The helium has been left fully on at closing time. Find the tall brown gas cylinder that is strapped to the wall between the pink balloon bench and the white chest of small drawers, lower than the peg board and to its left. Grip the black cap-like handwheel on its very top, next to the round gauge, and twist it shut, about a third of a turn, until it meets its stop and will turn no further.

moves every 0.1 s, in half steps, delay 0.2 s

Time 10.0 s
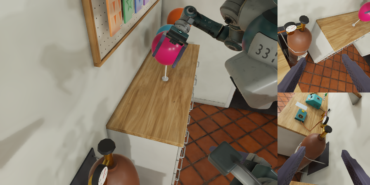C539 R520595412452553430414456526080e595579428 L525583292481571568565457563080e590554251

hold
R500504500 L500504500
R500514500e500514500 L500514500e500514500
R500528500e500530500 L500528500e500528500
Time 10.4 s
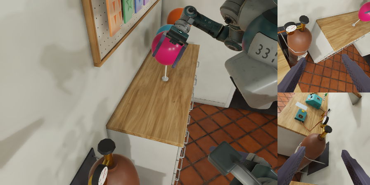C539 R520595412452553430414456526080e595579428 L525583292481571568565458563080e590554251

R500540500e500542500 L500540500e500542500
R500550500e500546498 L500550500e500548500
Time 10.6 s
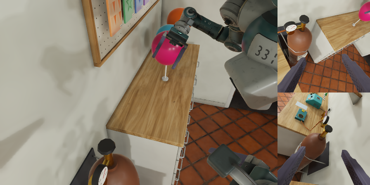C539 R520598412452553430414457526080e595582428 L525586292481571568565457563080e590557251

R500554500e500548498 L500554500e502550500
R500552500e500546498 L500552500e500548500
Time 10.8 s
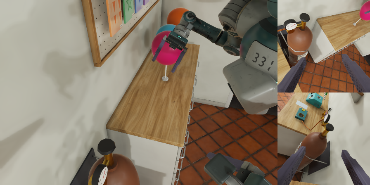C539 R520605412452553430414457526080e595587428 L525593292481571568565457563080e590562252

R500546500e500544500 L500546500e500544500
R500542500e500544500 L500542500e500542500
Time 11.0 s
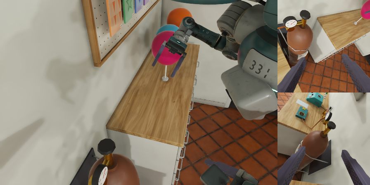C539 R520609412452553430414457526080e595592427 L525597292481571568565457563080e590567252

R500542500e500544500 L500540500e500542500
R500544500e500544500 L500544500e500544500
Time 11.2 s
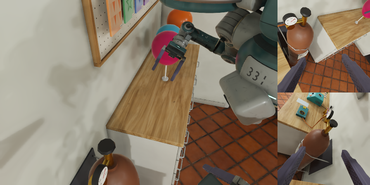C539 R520613412452553430414457526080e595596427 L525602292481571568565457563080e590571252

R500542500e500544500 L500544500e500544500
R500542500e500542502 L500542500e500544500
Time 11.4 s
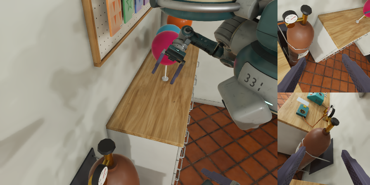C539 R520618412452553430414456526080e595601427 L525606292481571568565457563080e590576252

R500544500e500544500 L500544500e500544500
R500544500e500544500 L500544500e500544500
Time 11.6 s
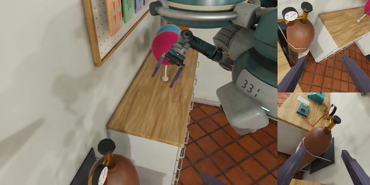C539 R520622412452553430414457526080e595605427 L525611292481571568565457563080e590580252

R500536500e500542502 L500538500e500540500
R500524500e500534506 L500524500e498532500
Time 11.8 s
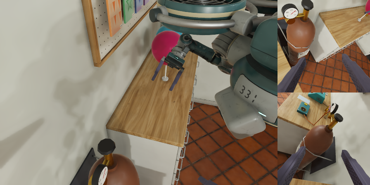C539 R520628412452553430414457526080e595610427 L525616292481571568565457563080e590585252

hold
hold
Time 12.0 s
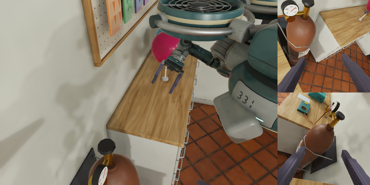C539 R520630412452553430414456526080e595614428 L525618292481571568565457563080e590588251

hold
hold
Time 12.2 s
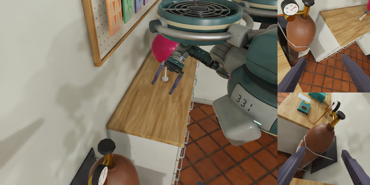C539 R520630412452553430414456526080e595614428 L525618292481571568565458563080e590589251

hold
R496502496
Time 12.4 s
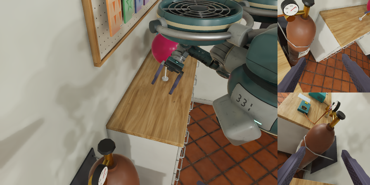C539 R520630412452553430414456526080e595614428 L525618292481571568565457563080e590589251

R482502480500498496500
R461504461500496490500
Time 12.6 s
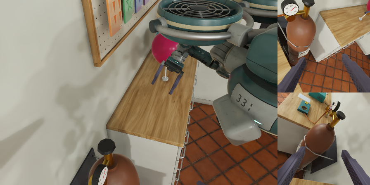C539 R519630412452553430414457526080e595614428 L525618292481571568565457563080e590589251

R443506443502496486500
R433508431502496484500
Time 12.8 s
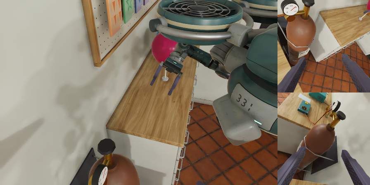C539 R516630408455555430412459525080e592614430 L525618292481571568565457563080e590589251

R427506425502494482500
R425506425502494482500
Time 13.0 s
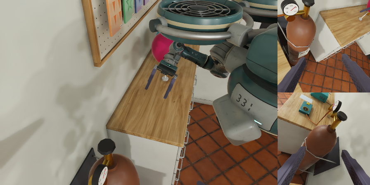C539 R507631400461559429409466523080e585615432 L525618292481571568565457563080e590589251

R427506427504496482500
R427508425502496482500
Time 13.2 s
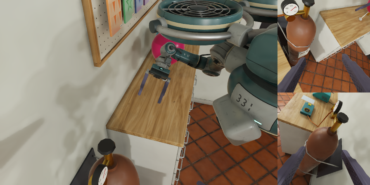C539 R500632392466562429406472520080e575614435 L525618292481571568565458563080e590589251

R427506425502496482500
R425506425502496482500e388474488
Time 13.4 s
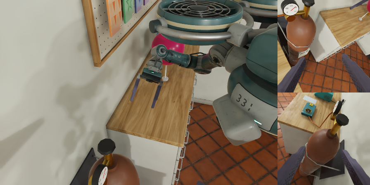C539 R494633386471564429405477519080e564612437 L525618292481571568565458563080e590589251

R427506429504496484500e392472476
R431506431504496484500e397468466
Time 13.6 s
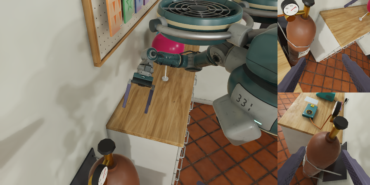C539 R487633378476566429403483517080e552609436 L525618292481571568565458563080e590589251

R433506435504498484500
R435506439504498486500
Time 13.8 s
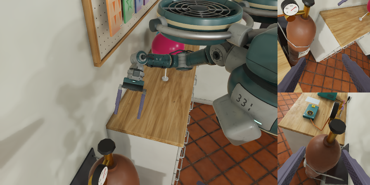C539 R480634371482568429402489515080e541606433 L525618292481571568565458563080e590589251

R443504443502498488500
R449502449502498488500
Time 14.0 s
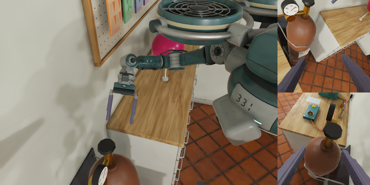C539 R473635365486570430401494514080e532604426 L525618292481571568565458563080e590589251

R463502463502498492500
R482500480
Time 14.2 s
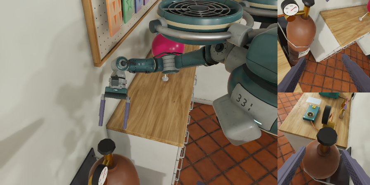C539 R467635359491571431401500512080e525603418 L525618292481571568565458563080e590589251

R496502494
hold
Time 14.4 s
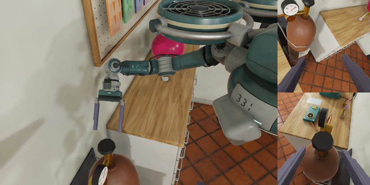C539 R465635357492572431401500512080e523602415 L525618292481571568565457563080e590589251

R500500500500500500500
hold
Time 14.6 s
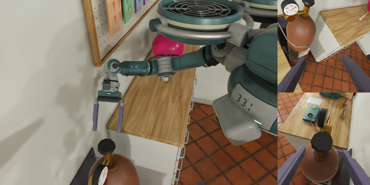C539 R465635357491572431401500512080e523602415 L525618292481571568565457563080e590589251

hold
R500520478
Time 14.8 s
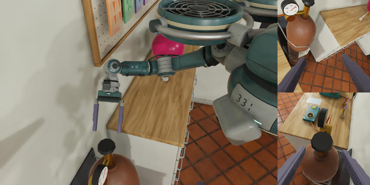C539 R465635357492572431401500512080e523602415 L525618292481571568565457563080e590589251

R497540456
R499550446
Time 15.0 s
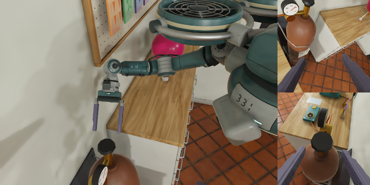C539 R465636356492572431401500512080e523603414 L525618292481571568565457563080e590589251

R497546450500500500494
R499536462
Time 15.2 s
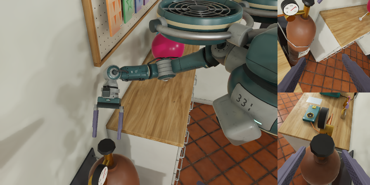C539 R465642350492572431401500512080e522604410 L525618292481571568565457563080e590589251

R500522476
hold
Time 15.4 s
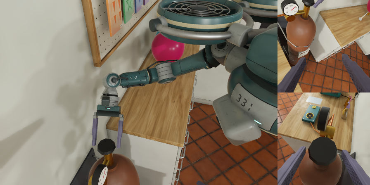C539 R465646345492572431401500512075e522606406 L525618292481571568565457563080e590589251

hold
hold
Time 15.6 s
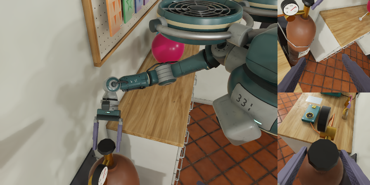C539 R465647344492572431401500512074e522606405 L525618292481571568565457563080e590589251

R500500500500500500460
R500500500500500500460
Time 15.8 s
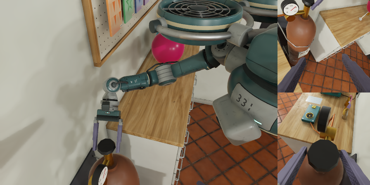C539 R465647345492572431401500512074e522606406 L525618292481571568565457563080e590589251

R500500500500500500460
R498500500500500500490
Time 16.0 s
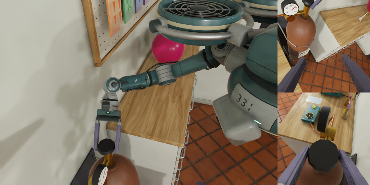C539 R465647345492572431401500512063e522606406 L525618292481571568565457563080e590589251

R498500500500500500490
R498500500500500500490
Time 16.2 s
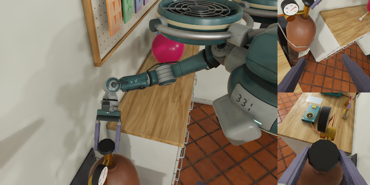C539 R465647345492572431401500512063e522606405 L525618292481571568565457563080e590589251

hold
hold
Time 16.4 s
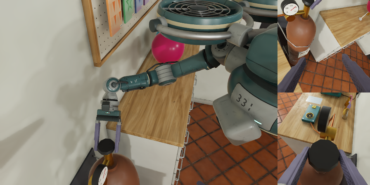C539 R465647345492572431401500512063e522606405 L525618292481571568565457563080e590589251

hold
hold
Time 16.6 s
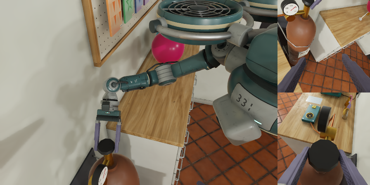C539 R465647345492572431401500512063e522606405 L525618292481571568565457563080e590589251

R498500500500512500500
R496500500500524500500
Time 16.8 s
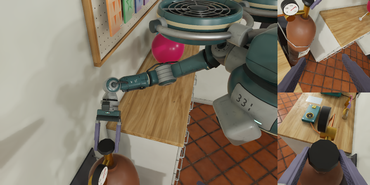C539 R465647345492572431401500512063e522606405 L525618292481571568565457563080e590589251

R496500500500534500500
R494500500500540500500
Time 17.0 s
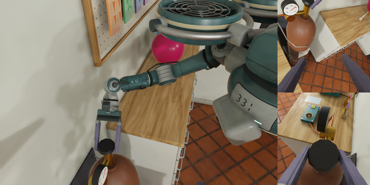C539 R465647345488572432402500518063e523607407 L525618292481571568565457563080e590589251

R494500500500544502500
R494500502500544502500
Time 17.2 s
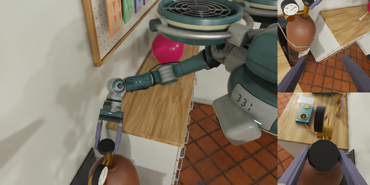C539 R465647345479572434405500531063e526609410 L525618292481571568565457563080e590589251

R494500502500544502500
R494500502500544502500
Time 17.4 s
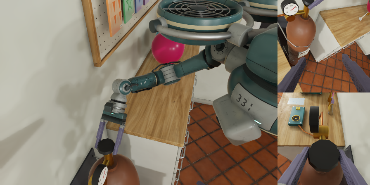C539 R464647345467572439412501548063e528611413 L525618292481571568565457563080e590589251

R494500502500544502500
R496500502500544502500
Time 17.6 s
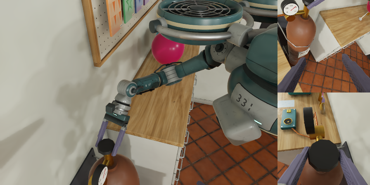C539 R464647345461572443418501557063e530612413 L525618292481571568565457563080e590589251

R496500502500544502500
R496500502500544502500
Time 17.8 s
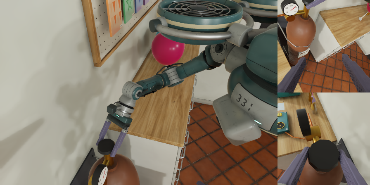C539 R464647345453572449427501568063e532614413 L525618292481571568565457563080e590589251

R496500504500544502500
R496502504500544500500
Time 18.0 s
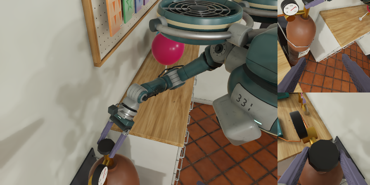C539 R463647345446572457438500578063e533617410 L525618292481571568565457563080e590589251

R496500502500542500500e492502474
R498500500500540500500e456460503
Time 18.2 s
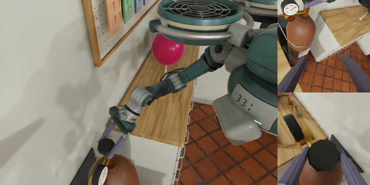C539 R463647346439572467453500588063e535619407 L525618292481571568565457563080e590589251

R498502500500542500500e432430511
R498502502502544498500e434430493
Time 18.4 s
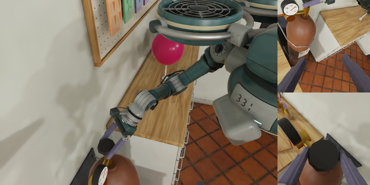C539 R463647346435572476465500594063e531616407 L525618292481571568565457563080e590589251

R498502502502544498500e447446471
R498502504502544498500e463464457
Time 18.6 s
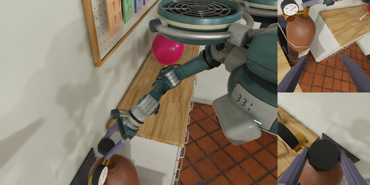C539 R463647347432572485480500598062e525609408 L525618292481571568565457563080e590589251

R498502504502544498500e473476448
R498502504500544498500e481486442
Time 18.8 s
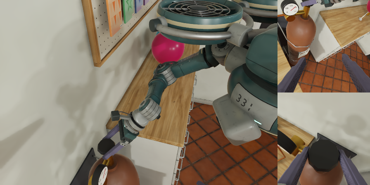C539 R463647347430571493490500600063e521605404 L525618292481571568565457563080e590589251

R500502504500544498500e485488440
R500502504500546498500e487484438
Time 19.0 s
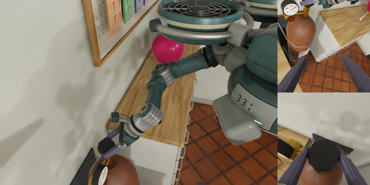C539 R463647347430571503504500600063e519603399 L525618292481571568565457563080e590589251

R500502504500544498500e487480438
R500502504500544498500e491478438
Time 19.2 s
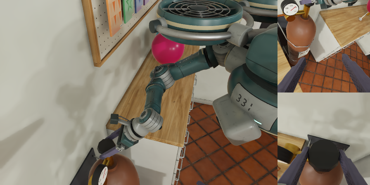C539 R463647348431571513519500598063e517602393 L525618292481571568565457563080e590589251

R500502504500544498500e493474436
R502502504500544498500e497472434
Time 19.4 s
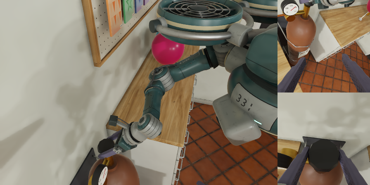C539 R463647348434572523533500594063e516600388 L525618292481571568565457563080e590589251

R502502504500540498500e501476440
R500502502500534498500
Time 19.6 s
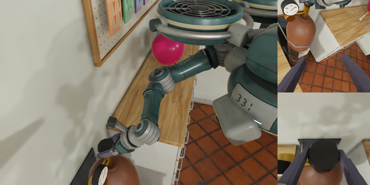C539 R463647348438572532547500588063e516597382 L525618292481571568565457563080e590589251

R500502502500528498500e505482454
R500502502500520498500
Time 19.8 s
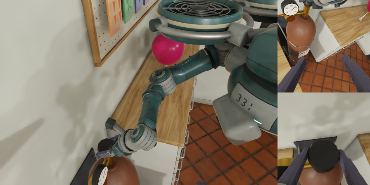C539 R463647349442572539557500583063e516595377 L525618292481571568565457563080e590589251

R500502502500514498500
hold
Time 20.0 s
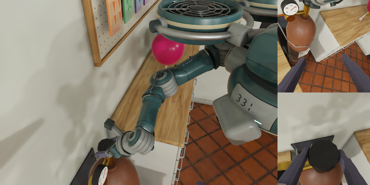C539 R463647349444572542560500580063e516594375 L525618292481571568565457563080e590589251

hold
R500502500500512498517
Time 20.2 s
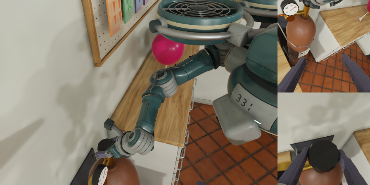C539 R463647349444572542560500580063e516594374 L525618292481571568565457563080e590589251

hold
hold
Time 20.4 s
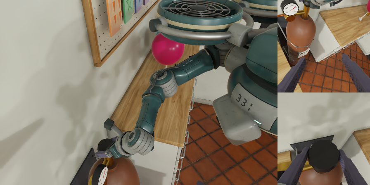C539 R463647349444572542561500580063e516594374 L525618292481571568565457563080e590589251

hold
hold
